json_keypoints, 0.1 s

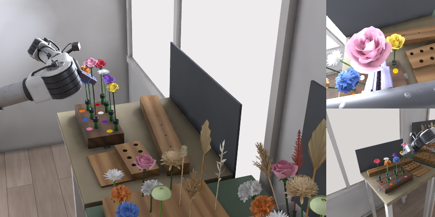R 648 298 248, 76 16 -62, 19 -98 -2, 4. Camera 679 -1294 927, 13 88 -45, 99 -14 1
{"arm": {"points": [555.8, 278.9, 322.5, 645.3, 310.3, 247.9, 649.8, 286.5, 247.3]}}

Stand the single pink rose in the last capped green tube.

{"arm": {"points": [556.1, 278.6, 320.2, 645.2, 311.2, 245.5, 650.2, 285.1, 244.9]}}
